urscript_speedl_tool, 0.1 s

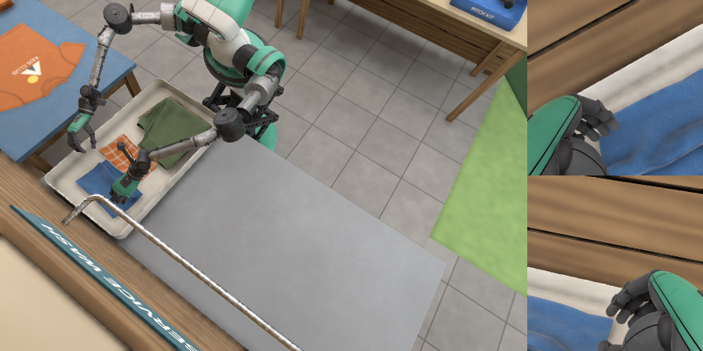R -657 1120 604, 19 77 -61, -60 -40 -69, 28, tips 14 25 124, 22 68 125, 4 68 125, -13 68 122, -27 70 109. L -493 1158 440, -24 96 12, 64 6 77, 62, tips 15 -8 125, 21 -85 125, 4 -85 125, -12 -86 121, -28 -88 109. Base. Camera 1234, 5 91 41, 100 -6 0

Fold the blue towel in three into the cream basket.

speedl(in_tool([0.013, 0.001, 0.009, 0.06, -0.08, 0.16]), a=5) # right
rq_move(175) # right
set_thumb([0.009, 0.006, 0.000]) # right
set_index([-0.010, -0.015, 0.000]) # right
set_middle([0.000, 0.000, 0.000]) # right
set_ring([0.000, 0.000, 0.000]) # right
set_little([0.000, 0.000, 0.000]) # right
speedl(in_tool([0.000, 0.000, 0.000, 0.00, 0.00, 0.00]), a=5) # left
rq_move(96) # left
set_thumb([0.000, 0.000, 0.000]) # left
set_index([0.000, 0.000, 0.000]) # left
set_middle([0.000, 0.000, 0.000]) # left
set_ring([0.000, 0.000, 0.000]) # left
set_little([0.000, 0.000, 0.000]) # left
set_base([0.000, 0.000, 0.00])
